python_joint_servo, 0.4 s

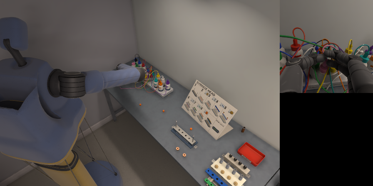R joints 59 27 -91 70 -66 -99 -96, 940 -378 137, 61 -77 -21, -76 -64 12, 0, tips 0 -13 162, 15 1 159, -15 11 161. Torso joints 926. Base. Camera -585 -845 1402, 67 24 -70, 23 -97 -10
arm.servo_j([1.027, 0.475, -1.585, 1.216, -1.154, -1.719, -1.678])
arm.gripper.move(0.000)
arm.move_thumb(0.000, -0.013, 0.162)
arm.move_index(0.015, 0.001, 0.159)
arm.move_middle(-0.015, 0.011, 0.161)
torso.move(0.926)
base.move(0.000, 0.000, 0.000)

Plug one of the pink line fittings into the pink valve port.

arm.servo_j([1.039, 0.461, -1.635, 1.189, -1.138, -1.688, -1.657])
arm.move_thumb(0.000, 0.013, 0.141)
arm.move_index(0.015, -0.012, 0.149)
arm.move_middle(-0.015, -0.012, 0.148)
torso.move(0.925)
